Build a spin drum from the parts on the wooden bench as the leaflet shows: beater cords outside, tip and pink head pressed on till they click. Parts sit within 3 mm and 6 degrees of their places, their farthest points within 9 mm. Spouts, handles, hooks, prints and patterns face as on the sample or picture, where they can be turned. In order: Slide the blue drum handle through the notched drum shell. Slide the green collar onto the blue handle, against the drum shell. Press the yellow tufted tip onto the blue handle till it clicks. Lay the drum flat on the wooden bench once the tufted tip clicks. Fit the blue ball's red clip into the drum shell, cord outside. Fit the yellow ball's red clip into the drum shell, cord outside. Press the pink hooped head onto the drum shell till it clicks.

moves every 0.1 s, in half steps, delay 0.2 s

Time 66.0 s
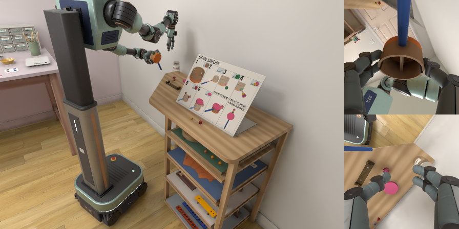C531 R499600668495600506527495596038t500472645i512527647m488527647e469562594 L472609633552488415567444549065t500542645i512460646m488459646e389587629

R507526488500498500500
R515544476498496499500
R519558469497496497500
R521576460497496497500
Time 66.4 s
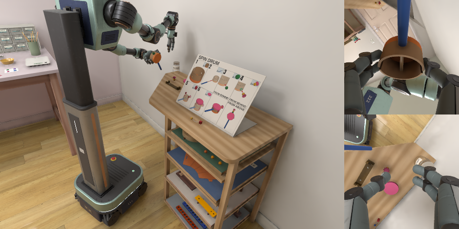C531 R500605667495600506526495597038t500472645i512527647m488527647e469565592 L472609633552488415567444549065t500542645i512460646m488459646e390587629

R525588451497494497500
R525592442495492495500
R522590441495492495500
R517578451497494497500
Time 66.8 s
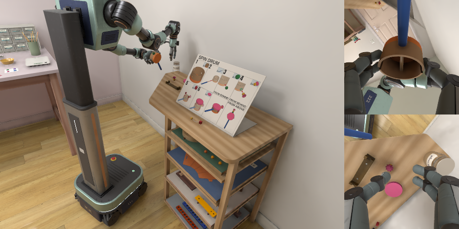C531 R506622658497600503522498598038t500472645i512527647m488527647e469576585 L472609633552488415567444549065t500542645i512460646m488459646e389587629

R511564460497496497500
R505544478
R500534492
R498518499
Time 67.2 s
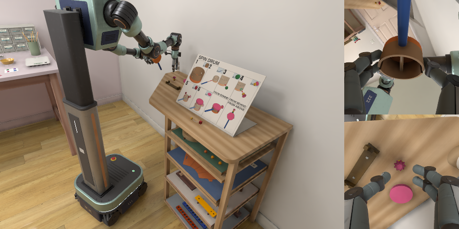C531 R510638648500600500518500598038t500472645i512527647m488527647e469583579 L472609633552488415567444549065t500542645i512460646m488459646e390587629

hold
hold
hold
R497498497500498500500
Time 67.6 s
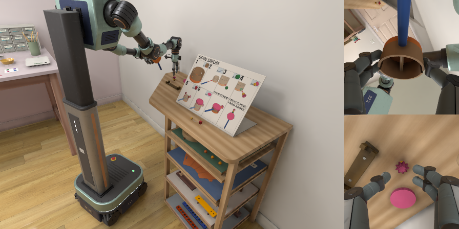C531 R510642648500600500518500598038t500472645i512527647m488527647e469584579 L472609633552488415567444549065t500542645i512460646m488459646e390587629

R498500499
R498512499
R497526497
R497534495
R497536497
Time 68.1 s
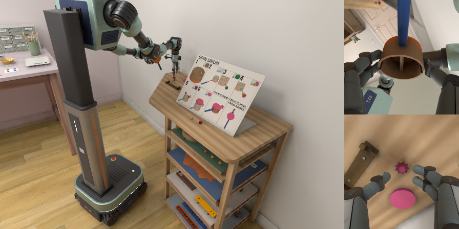C531 R509644648500600500517500599038t500472645i512527647m488527647e469584579 L472609633552488415567444549065t500542645i512460646m488459646e390587629

R497536497
R497530497
R498524499
R500516498
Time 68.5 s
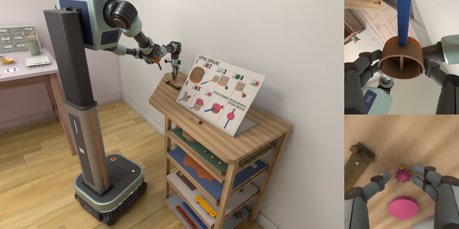C531 R509653648500600500517500599038t500472645i512527647m488527647e470583579 L472609633552488415567444549065t500542645i512460646m488459646e390587629

hold
hold
R499502496
Rt500508500i500492500m500492500
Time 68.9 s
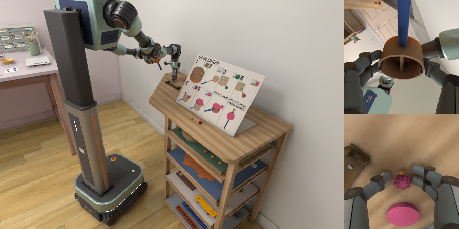C531 R509655648500600500517500599037t500472645i512527646m488527646e470582579 L472609633552488415567444549065t500542645i512460646m488459646e390587629

Rt500511500i500489500m500489500
Rt500511500i500488500m500488500
Rt500511500i500489500m500489500
Rt500503499i500498499m500498499
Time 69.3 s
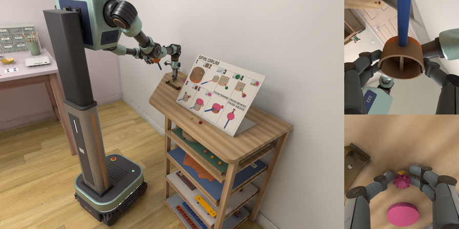C531 R509655648500600500517500599020t500480645i512518646m488518646e471582579 L472609633552488415567444549065t500542645i512460646m488459646e390587629

Rt500507497i500495498m500495498
Rt500509497i500494498m500494498
hold
hold
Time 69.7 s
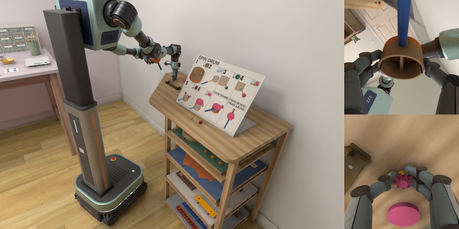C531 R509656648500600500517500599009t500487644i512512645m488513645e471582579 L472609633552488415567444549065t500542645i512460646m488459646e390587629

Rm500494498
R497496495m500493498
R497490495
R498476499t500505498m500494498
R498462499t500504499i500497499m500495499
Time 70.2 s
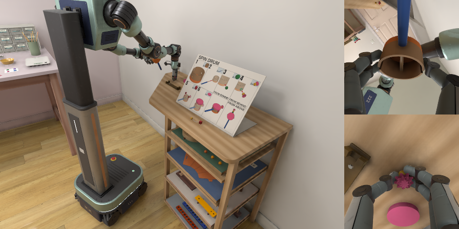C531 R509655648500600500517500599008t500487645i512511646m488513646e470583579 L472609633552488415567444549065t500542645i512460646m488459646e390587629

R497458497
R497464497
R498474499t500506498m500495498
R498486499
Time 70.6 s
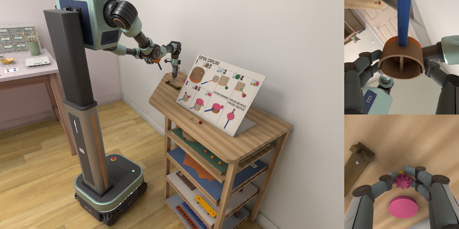C531 R509648648500600500517500599008t500487645i512511646m488513647e469584578 L472609633552488415567444549065t500542645i512460646m488459646e390587629

hold
hold
hold
R504484499
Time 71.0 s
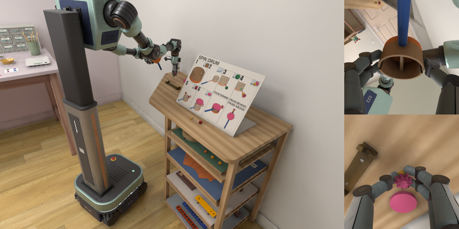C531 R509646648500600500517500599008t500487645i512511646m488513646e469584578 L472609633552488415567444549065t500542645i512460646m488459646e390587629

R509466502
R516444506
R521426509 L498498499498498500500
R520412514 L503502505495492503500
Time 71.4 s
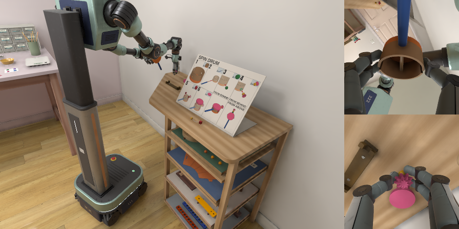C531 R511639649500600500517500599008t500487645i512511646m488513646e471582580 L472609633552488415567444549065t500542645i512460646m488459646e390587629

R514406515498502500500 L510506514489484505500
R505402519498506500500 L515510521481478507500
R496402524496508501500 L518514524477474508500
R492410525496508499500 L518514524479474507500
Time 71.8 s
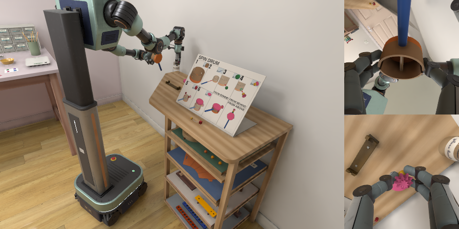C531 R515620653500600499519501598008t500487645i512511646m488513646e475573585 L475611636561483423563452560065t500542645i512460646m488459646e388588629

R491418523496508499500 L520514524479474507500
R490436517498506500500 L520512524478472510500
R492454510498504500500 L520512524478472510500
R497476503500502500500 L522512523479472507500
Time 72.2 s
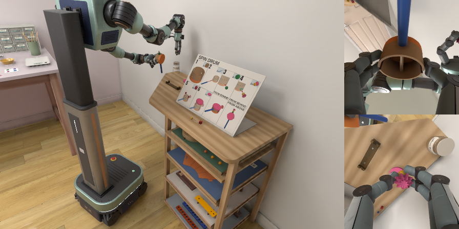C531 R513603658500600497524503597008t500487645i512512646m488513646e476562591 L481614643576476440552467579065t500542645i512460646m488459646e387590627

R498490499 L522512523477472508500
L522512523478474510500
L522512521480474509500
L521512518481476507500
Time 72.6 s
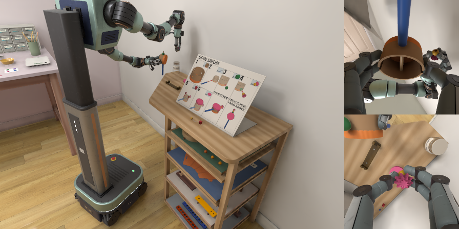C531 R513600659500600496525504597008t500487645i512512646m488513646e476560592 L486617649588472461536484592065t500542645i512460646m488459646e385593623

L519516510483480506500
L516520496489486505500
L508522484
L504516483
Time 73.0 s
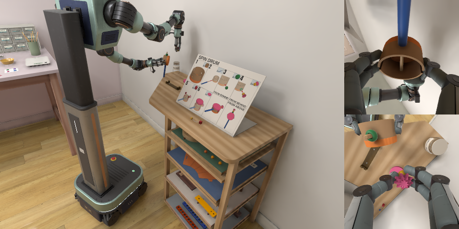C531 R513600659500600497525503597008t500487645i512512646m488513646e476560592 L491622652594473477523497597065t500542645i512460646m488459646e386594620

L499512488
L491506496
L482502500
L474502502
